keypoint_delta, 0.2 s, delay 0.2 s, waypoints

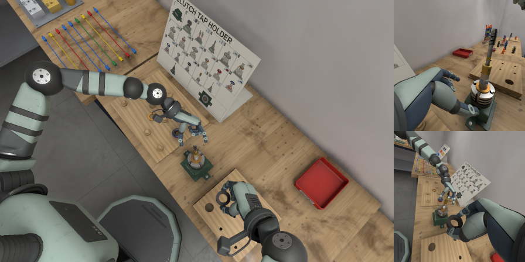R 50 578 60, -44 90 4, 9 0 100, 17, tips 12 19 104, 12 59 105, 5 38 53, -8 37 47. L -31 735 262, 11 70 -70, -99 0 -14, 48, tips 13 3 104, 13 -80 105, 5 -36 62, -9 -34 55. Base. Camera 847, -3 93 38, 100 3 0

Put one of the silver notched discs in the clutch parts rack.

R499500500503500515500499486t502521494i503481494m500500500r500500500 L504506474506500501497499500t500500500i500500500m500500500r500500500 B500499500
